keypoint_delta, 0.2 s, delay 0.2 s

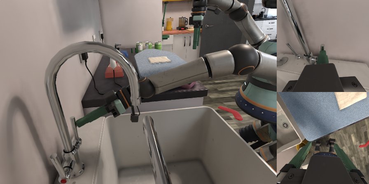R 286 157 865, 0 100 0, 41 0 91, 80. L -193 290 418, -89 33 -31, -33 0 95, 0. Camera 1262, -2 43 90, 100 6 0

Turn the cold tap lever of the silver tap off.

R499501500499499500499499500 L514496507490498524509498473
